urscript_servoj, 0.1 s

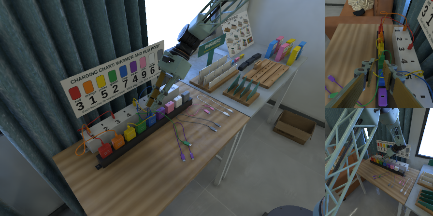R joints -4 47 91 58 54 -119, 886 297 184, 2 69 -72, 99 -10 -7, 25. Torso joints 90. Camera 370 715 744, 55 -51 -66, -69 -72 -2
servoj([-0.0748, 0.8183, 1.5948, 1.0132, 0.9447, -2.0803])
rq_move(219)
set_torso([0.090])

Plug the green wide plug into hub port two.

servoj([-0.1143, 0.7619, 1.5973, 0.8469, 0.8898, -1.7971])
